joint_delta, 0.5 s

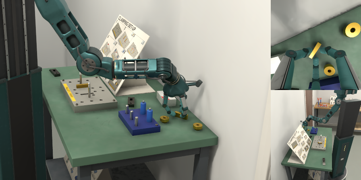R joints -38 25 69 43 -65 111, 441 383 25, 9 19 -98, 12 -98 -18, 27, tips 0 -21 152, 19 11 152, -19 11 152. Torso joints 812. Base. Camera 1321 -997 787, -58 72 -38, 77 64 3

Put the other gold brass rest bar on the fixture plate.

R500499488504511490473t500521490i474485485m525485485 B500500500
